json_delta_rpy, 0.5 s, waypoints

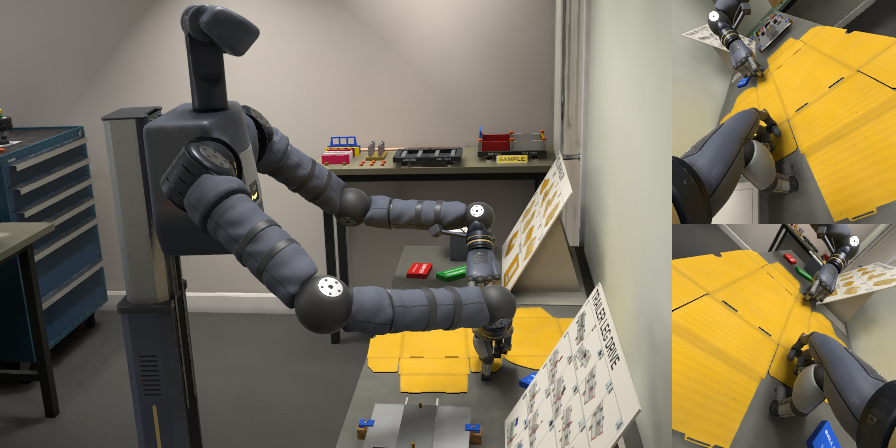R 570 -149 -1, 1 10 -99, 3 99 10, 27, tips 16 18 106, 16 77 108, 6 44 74, -10 40 66, -21 39 60. L 578 159 -1, 0 -10 -100, 3 99 -10, 27, tips 16 -18 106, 16 -76 107, 6 -44 75, -10 -40 66, -22 -39 60. Base. Camera 447 -1646 736, -9 96 -28, 100 8 -6

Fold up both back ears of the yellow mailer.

{"right": {"position": {"x": 1.7, "y": 14.7, "z": 1.9}, "rotation": {"roll": 0.2, "pitch": 0.2, "yaw": -0.4}, "grip": 0.28, "thumb": {"thumb_x": 0.3, "thumb_y": -1.3, "thumb_z": 0.6}, "index": {"index_x": 0.2, "index_y": 0.0, "index_z": -0.2}, "middle": {"middle_x": 0.0, "middle_y": 0.2, "middle_z": 0.0}, "ring": {"ring_x": 0.2, "ring_y": 0.3, "ring_z": -0.3}, "little": {"little_x": -0.2, "little_y": 0.0, "little_z": -0.4}}, "left": {"position": {"x": 0.8, "y": -16.1, "z": 3.0}, "rotation": {"roll": -0.4, "pitch": 0.0, "yaw": 0.7}, "thumb": {"thumb_x": 0.0, "thumb_y": 0.6, "thumb_z": 0.1}, "index": {"index_x": 0.0, "index_y": -0.4, "index_z": 0.1}, "middle": {"middle_x": 0.1, "middle_y": -0.3, "middle_z": -0.3}, "ring": {"ring_x": -0.1, "ring_y": -0.7, "ring_z": 0.2}, "little": {"little_x": 1.0, "little_y": -0.1, "little_z": -0.4}}, "base": {"forward": -0.2, "left": 0.0, "turn_left": 0.0}}
